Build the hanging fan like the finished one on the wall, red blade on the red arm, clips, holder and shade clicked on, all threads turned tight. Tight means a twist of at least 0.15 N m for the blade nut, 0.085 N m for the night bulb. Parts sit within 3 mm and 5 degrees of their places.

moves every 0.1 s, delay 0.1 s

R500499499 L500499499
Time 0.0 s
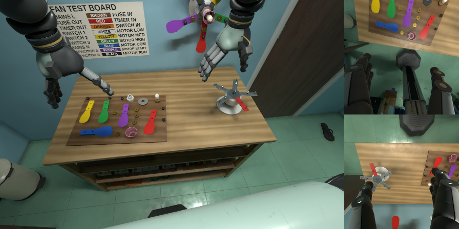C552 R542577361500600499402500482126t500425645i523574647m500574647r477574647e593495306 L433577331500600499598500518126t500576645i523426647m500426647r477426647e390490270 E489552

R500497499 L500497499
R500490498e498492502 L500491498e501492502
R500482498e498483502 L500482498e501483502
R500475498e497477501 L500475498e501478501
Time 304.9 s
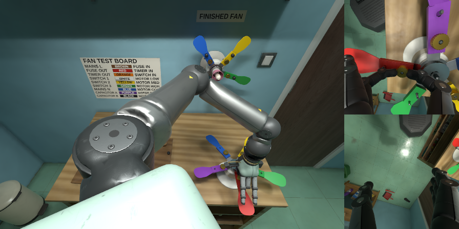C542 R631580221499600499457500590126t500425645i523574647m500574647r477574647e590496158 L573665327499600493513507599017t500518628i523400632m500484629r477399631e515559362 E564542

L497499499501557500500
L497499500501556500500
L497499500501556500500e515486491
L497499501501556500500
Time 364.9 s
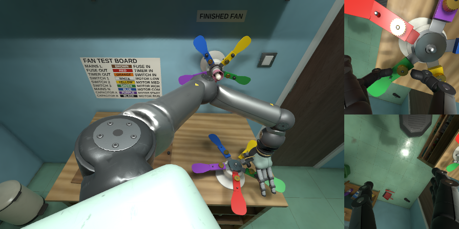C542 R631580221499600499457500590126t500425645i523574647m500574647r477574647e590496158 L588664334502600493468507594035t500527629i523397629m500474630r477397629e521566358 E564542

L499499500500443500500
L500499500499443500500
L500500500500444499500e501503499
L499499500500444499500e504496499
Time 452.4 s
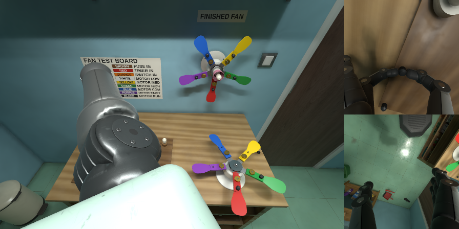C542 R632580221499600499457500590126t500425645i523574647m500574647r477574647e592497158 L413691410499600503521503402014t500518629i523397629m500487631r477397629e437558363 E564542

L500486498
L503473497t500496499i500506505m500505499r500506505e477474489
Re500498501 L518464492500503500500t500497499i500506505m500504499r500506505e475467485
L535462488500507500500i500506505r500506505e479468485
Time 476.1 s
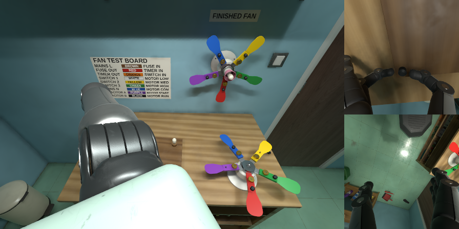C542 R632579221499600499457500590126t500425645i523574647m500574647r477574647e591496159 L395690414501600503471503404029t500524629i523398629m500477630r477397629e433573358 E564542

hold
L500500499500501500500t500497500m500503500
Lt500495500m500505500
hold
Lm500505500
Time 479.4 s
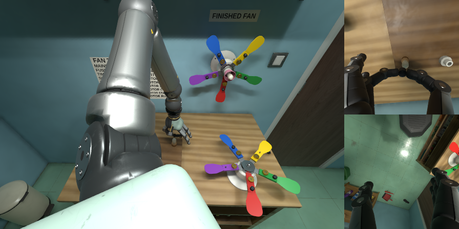C542 R631579221499600499457500590126t500425645i523574647m500574647r477574647e591496158 L504659382503600499406503534012t500518628i523418643m500488630r477418643e476515365 E564542

L556495465500531500500e531503498
L554495462500531500500e527507499
L552496460500531500500e525511500
L550496460500531500500e529514499
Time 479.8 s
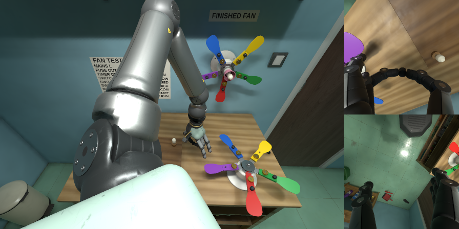C542 R631579221499600499457500590126t500425645i523574647m500574647r477574647e590496158 L528657367502600498432503574012t500518628i523418643m500488630r477418643e490516364 E564542

L550496460500531500500e533514497
L547497462500528499500e534514495
L543499465500525499500e533513493
L536501470500522499500e531514492
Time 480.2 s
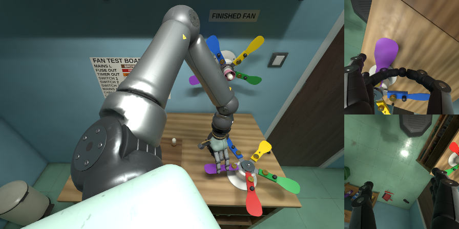C542 R631579221499600499457500590126t500425645i523574647m500574647r477574647e590496158 L549657350501600497471503596012t500518628i523418643m500488630r477418643e503521363 E564542

L527504477500517500500e527512492
L517507484500511500500
L508510492500505499500
L503508498
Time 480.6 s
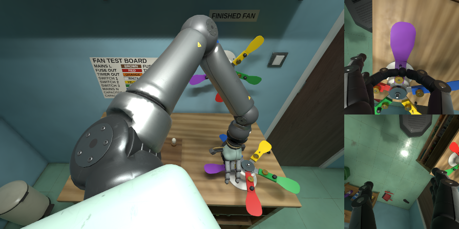C542 R631579221499600499457500590126t500425645i523574647m500574647r477574647e590496159 L559659341500600497493503600012t500518628i523418643m500488630r477418643e514526360 E564542

L500503500500500500500
hold
hold
hold
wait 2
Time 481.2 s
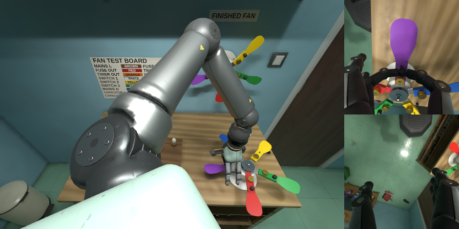C542 R631579221499600499457500590126t500425645i523574647m500574647r477574647e590496158 L560661341500600497493503600012t500518628i523418643m500488630r477418643e516527359 E564542

L498499500
hold
hold
L499499500
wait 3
L501501498e507499496
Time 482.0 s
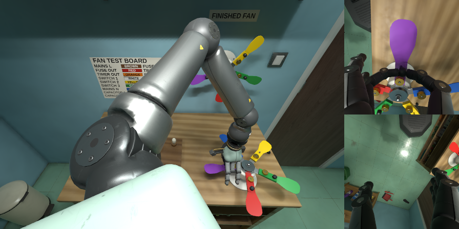C542 R631579221499600499457500590126t500425645i523574647m500574647r477574647e590496158 L560661341500600497493503600012t500518628i523418643m500488630r477418643e516527359 E564542

L503502497e511498493
L502501497e509498494
Le504500498
hold
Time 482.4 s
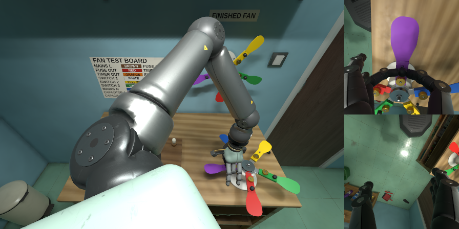C542 R631579221499600499457500590126t500425645i523574647m500574647r477574647e590496158 L560662340500600497493503600012t500518628i523418643m500488630r477418643e518526357 E564542

hold
hold
hold
hold
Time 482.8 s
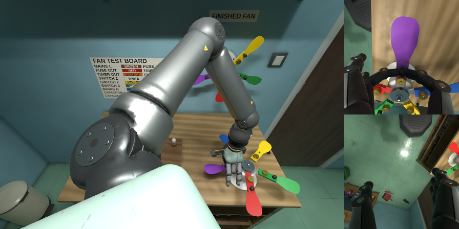C542 R631579221499600499457500590126t500425645i523574647m500574647r477574647e590496158 L560662340500600497493503600012t500518628i523418643m500488630r477418643e518527357 E564542

hold
L499500500
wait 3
L498500500
L498501500500500499500
hold
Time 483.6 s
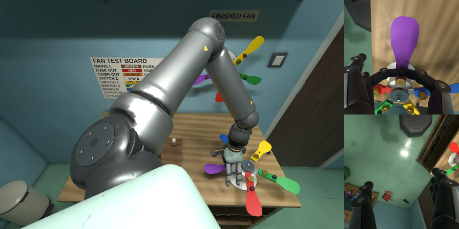C542 R631579221499600499457500590126t500425645i523574647m500574647r477574647e590496158 L560662340500600497493503600012t500518628i523418643m500488630r477418643e518527357 E564542

hold
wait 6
L499500499
hold
hold
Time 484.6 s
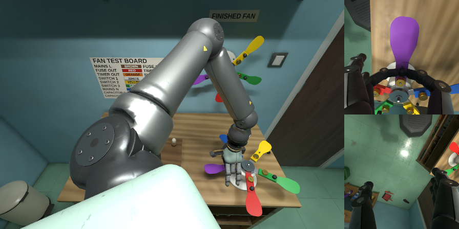C542 R631579221499600499457500590126t500425645i523574647m500574647r477574647e590496158 L560663340501600497493503600012t500518628i523418643m500488630r477418643e518527358 E564542

L499499499
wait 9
L498500500e503499498
hold
hold
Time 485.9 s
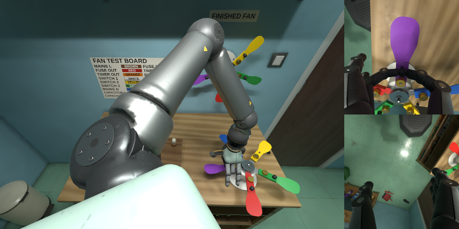C542 R631579221499600499457500590126t500425645i523574647m500574647r477574647e590496158 L560663340501600497493503600012t500518628i523418643m500488630r477418643e518527358 E564542

L499499499
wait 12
L500499499
hold
hold
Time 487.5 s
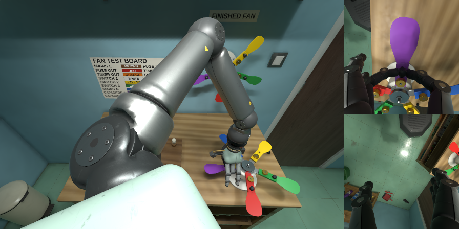C542 R631579221499600499457500590126t500425645i523574647m500574647r477574647e590496158 L560663340501600497493503600012t500518628i523418643m500488630r477418643e519527357 E564542

hold
L499499500
hold
L499499500499500499500
hold
L499500500500500500500
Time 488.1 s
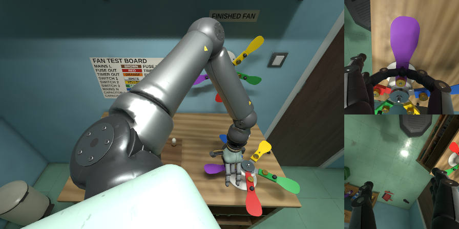C542 R631579221499600499457500590126t500425645i523574647m500574647r477574647e590496158 L560663340501600496493504600012t500518628i523418643m500488630r477418643e518527358 E564542

hold
hold
L499498499
L499498499501500500500
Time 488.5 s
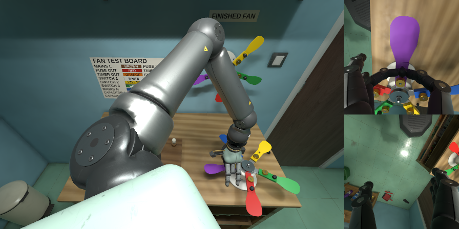C542 R631579221499600499457500590126t500425645i523574647m500574647r477574647e590496158 L560663340501600496493504600012t500518628i523418643m500488630r477418643e518527358 E564542

hold
hold
L499499500
hold
hold
hold
L499499499
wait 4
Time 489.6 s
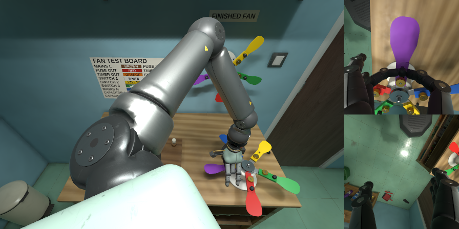C542 R631579221499600499457500590126t500425645i523574647m500574647r477574647e590496158 L560663340501600497493503600012t500518628i523418643m500488630r477418643e519527357 E564542

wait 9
L500500500
L500500501
hold
L499499500
hold
hold
hold
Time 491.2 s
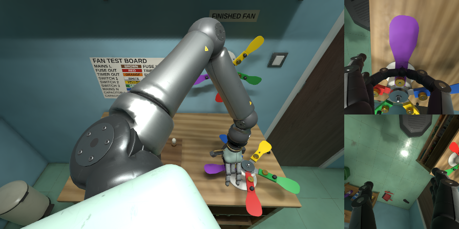C542 R631579221499600499457500590126t500425645i523574647m500574647r477574647e590496158 L560663341501600497493503600012t500518628i523418643m500488630r477418643e519527357 E564542

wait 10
L498500498
L497500498
L497500498
hold
hold
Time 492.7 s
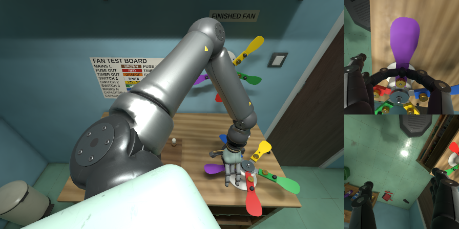C542 R631579221499600499457500590126t500425645i523574647m500574647r477574647e590496158 L560663340501600497493503600012t500518628i523418643m500488630r477418643e519527357 E564542

hold
hold
L499500500500500499500
hold
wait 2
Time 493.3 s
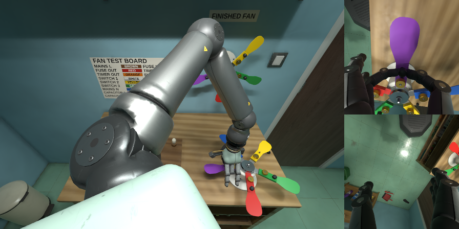C542 R631579221499600499457500590126t500425645i523574647m500574647r477574647e590496158 L560663340502600497493503600012t500518628i523418643m500488630r477418643e518527358 E564542

L499498499
L499498499500500501500
L499498499
hold
hold
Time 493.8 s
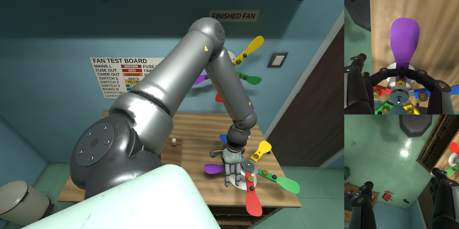C542 R631579221499600499457500590126t500425645i523574647m500574647r477574647e590496158 L560663340501600497493503600012t500518628i523418643m500488630r477418643e518527357 E564542

hold
hold
Lm500504498
hold
hold
L500499500
L501498500
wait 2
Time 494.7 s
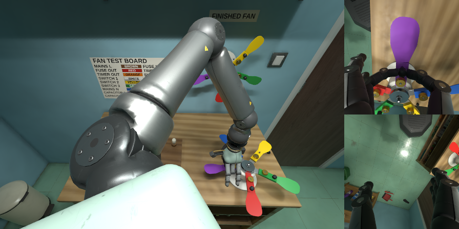C542 R631579221499600499457500590126t500425645i523574647m500574647r477574647e590496158 L560663340501600497493503600013t500518628i523418643m500487631r477418643e519527357 E564542

hold
hold
L500500500
hold
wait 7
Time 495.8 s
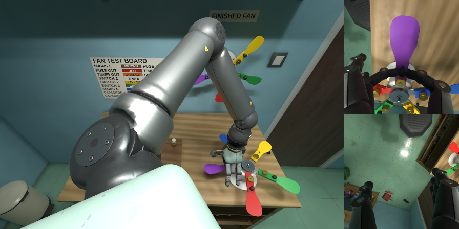C542 R631579221499600499457500590126t500425645i523574647m500574647r477574647e590496158 L560663340501600497493503600013t500518628i523418643m500487631r477418643e519527357 E564542

hold
L498499498
L498499497
hold
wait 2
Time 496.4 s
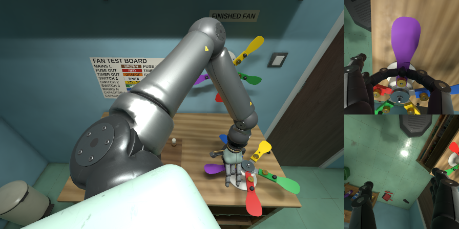C542 R631579221499600499457500590126t500425645i523574647m500574647r477574647e590496158 L560663340501600497493503600013t500518628i523418643m500487631r477418643e519527357 E564542

hold
hold
L499500499500500499500
hold
L498499500
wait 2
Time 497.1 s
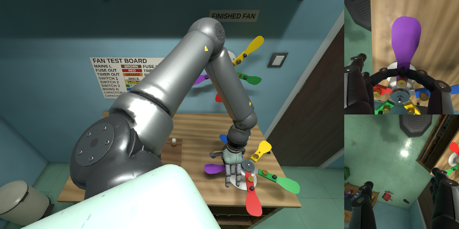C542 R631579221499600499457500590126t500425645i523574647m500574647r477574647e590496158 L560663340502600497493503600013t500518628i523418643m500487631r477418643e518527357 E564542

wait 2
L499499500500500501500
hold
L499499499
hold
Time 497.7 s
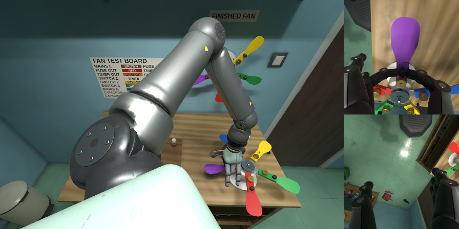C542 R631579221499600499457500590126t500425645i523574647m500574647r477574647e590496158 L560663340501600497493503600013t500518628i523418643m500487631r477418643e519527357 E564542

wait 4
L499499501
L500499503
hold
hold
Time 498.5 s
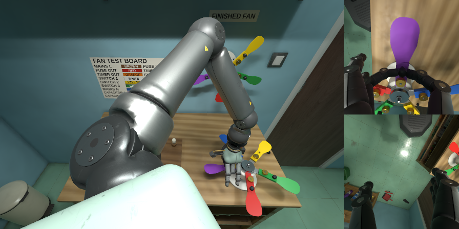C542 R631579221499600499457500590126t500425645i523574647m500574647r477574647e590496158 L560663341501600497493503600013t500518628i523418643m500487631r477418643e519527357 E564542

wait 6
L499500500
hold
hold
hold
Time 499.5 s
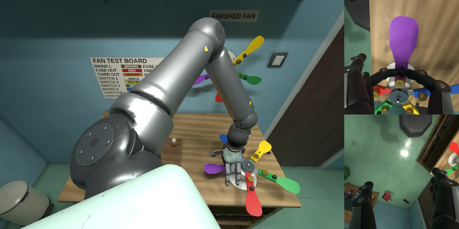C542 R631579221499600499457500590126t500425645i523574647m500574647r477574647e590496158 L560663341501600497493503600013t500518628i523418643m500487631r477418643e519527357 E564542

hold
hold
hold
L499499499
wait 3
L500499499
L500499498499500499500
hold
L499499500500500500500
L499499500
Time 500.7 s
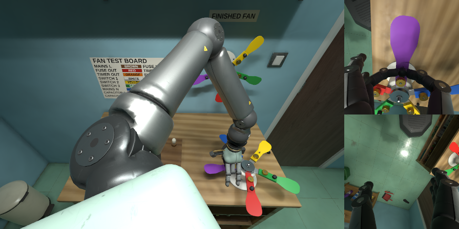C542 R631579221499600499457500590126t500425645i523574647m500574647r477574647e590496158 L560663340501600496493504600013t500518628i523418643m500487631r477418643e518527358 E564542

hold
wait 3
L498499500501500500500
hold
hold
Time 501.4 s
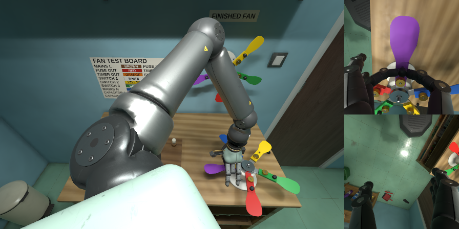C542 R631579221499600499457500590126t500425645i523574647m500574647r477574647e590496158 L560663341501600497493503600013t500518628i523418643m500487631r477418643e518527357 E564542

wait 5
L500499499
hold
hold
hold
hold
L499499500
hold
hold
hold
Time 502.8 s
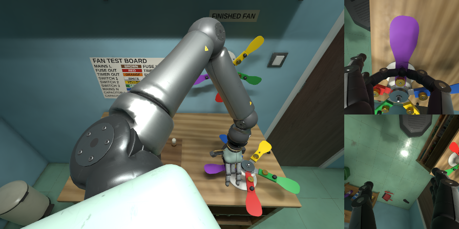C542 R631579221499600499457500590126t500425645i523574647m500574647r477574647e590496158 L560663341501600497493503600013t500518628i523418643m500487631r477418643e519527357 E564542

hold
L499500500
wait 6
R499500499 L499499499
R499504499e501506503 Le499502499
R499510499e501511503 Le496504499
R499513499e501515503 Le495505499
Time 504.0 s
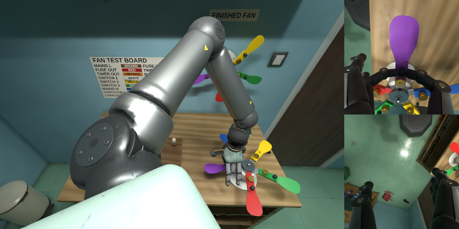C542 R631579221499600499457500590126t500425645i523574647m500574647r477574647e590495158 L560661341501600497493503600013t500518628i523418643m500487631r477418643e518526357 E564542

R498514500e501516503 Le494505499
R498514500e501516503 Le495505499
R499513499e501514503 L499499499e496505499
R499509499e501510503 Le498504499
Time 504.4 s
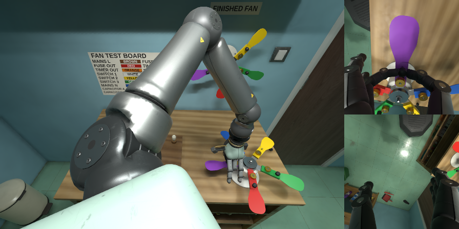C542 R631579221499600499457500590126t500425645i523574647m500574647r477574647e590495158 L560655341501600497493503600013t500518628i523418643m500487631r477418643e515521357 E564542

hold
hold
hold
hold
hold
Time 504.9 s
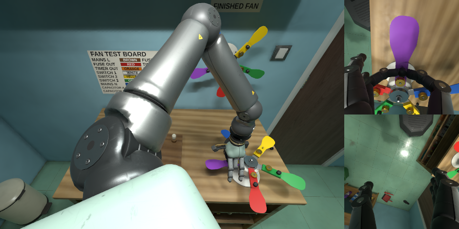C542 R631579221499600499457500590126t500425645i523574647m500574647r477574647e590496159 L560653341501600497493503600013t500518628i523418643m500487631r477418643e514520357 E564542

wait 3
L499500498
L500501498e499506503
Le499506503
hold
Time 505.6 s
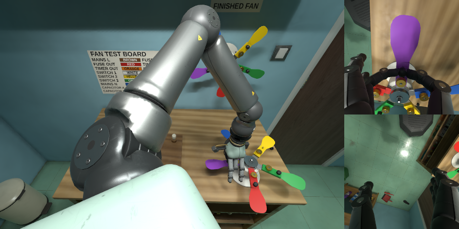C542 R631579221499600499457500590126t500425645i523574647m500574647r477574647e590496159 L561653340501600497493503600013t500518628i523418643m500487631r477418643e514521358 E564542

hold
L499499499
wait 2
L499500499
L499502499e500507503
L499504499e498509505
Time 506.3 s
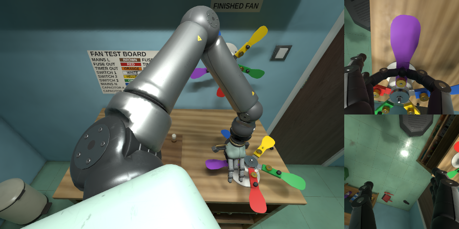C542 R631579221499600499457500590126t500425645i523574647m500574647r477574647e590496159 L561653340501600497494503600013t500518628i523418643m500487631r477418643e514521358 E564542

L499505500e499510504
L500504500e500509503
L500504500e503507501
L499504499e502504501
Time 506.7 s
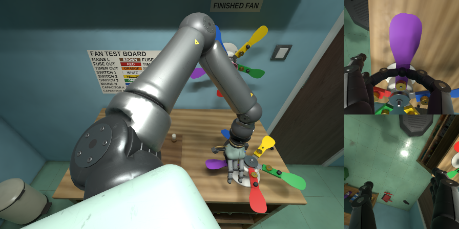C542 R631579221499600499457500590126t500425645i523574647m500574647r477574647e590496158 L561655340501600497493503600013t500518628i523418643m500487631r477418643e513525360 E564542

L499504499e504503499
L499498499e502501499
Le500500500
hold
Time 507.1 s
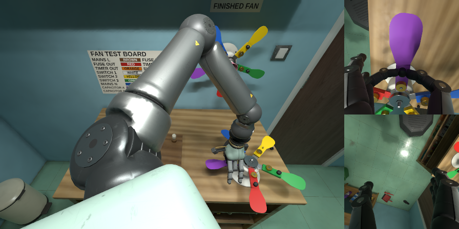C542 R631579221499600499457500590126t500425645i523574647m500574647r477574647e590496159 L561656340501600497493503600013t500517628i523418643m500487630r477418643e513526360 E564542

hold
hold
hold
R499499499 L500499500500499500500t500498499m500503499
L500499500500498500500t500499500m500501500
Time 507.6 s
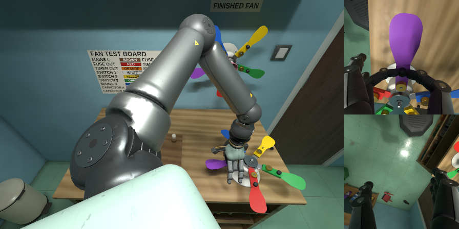C542 R631579221499600499457500590126t500425645i523574647m500574647r477574647e590496159 L561656340501600497493503600013t500518628i523418643m500487630r477418643e513525360 E564542

Lt500501500m500499500
hold
L499500499t500502500m500499500
L499498499t500502500m500499500
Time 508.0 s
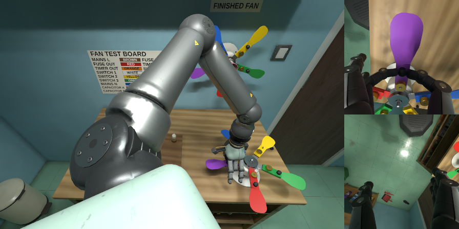C542 R631579221499600499457500590126t500425645i523574647m500574647r477574647e590496159 L561656340501600497492503600015t500519628i523418643m500486631r477418643e513526360 E564542

L499487499500501500500t500505500m500495500
L499474499t500507500i500490495m500492499r500490494
L499465499t500505501i500485491m500493500r500487492
L498463499t500502501i500484490m500495500r500487491
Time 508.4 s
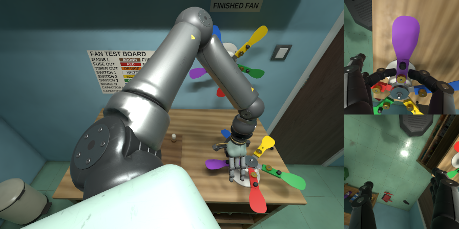C542 R631579221499600499457500590126t500425645i523574647m500574647r477574647e590496158 L561648340501600497493503600025t500523628i523413641m500481630r477414641e510522360 E564542

L498468499i500489491r500488491
L499475499i500493494r500491493
L499487499i500497497
Li500498498r500497497
